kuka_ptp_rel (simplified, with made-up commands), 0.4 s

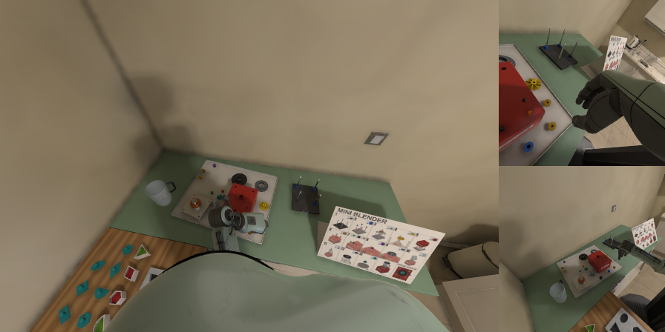R joints 13 -10 126 -41 -111 84, 350 -198 169, 8 -4 -100, -38 -92 1, 26, tips 19 34 149, 31 78 149, 8 79 150, -13 48 80. Torso joints 826. Base. Head -29 49. Camera 96 -37 953, 57 -31 -76, -48 -88 0

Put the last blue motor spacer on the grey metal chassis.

PTP_REL {A1 -10.02, A2 7.53, A3 -15.95, A4 1.11, A5 -1.58, A6 17.74}
GRIP(25.6)
